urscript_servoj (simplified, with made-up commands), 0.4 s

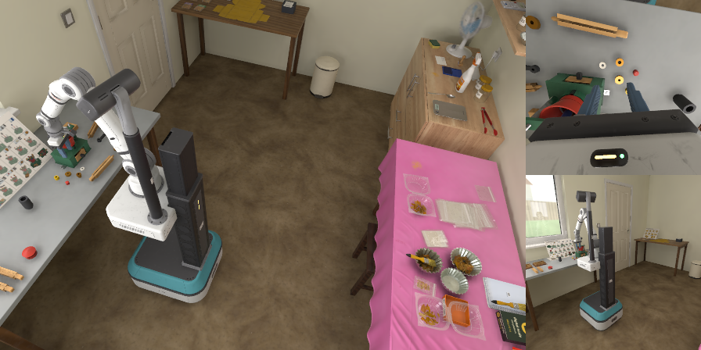R joints 4 21 119 0 40 -17, 503 -35 175, 0 0 -100, -21 98 0, 45. Torso joints 486. Base. Camera -667 831 1441, 12 -63 -77, -96 -27 7
servoj([0.0783, 0.3612, 2.0806, -0.0002, 0.6990, -0.2914])
rq_move(150)
set_torso([0.486])
set_base([0.000, 0.000, 0.0000])

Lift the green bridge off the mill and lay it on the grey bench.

servoj([0.1590, 0.3487, 1.8431, -0.0003, 0.9576, -0.9472])
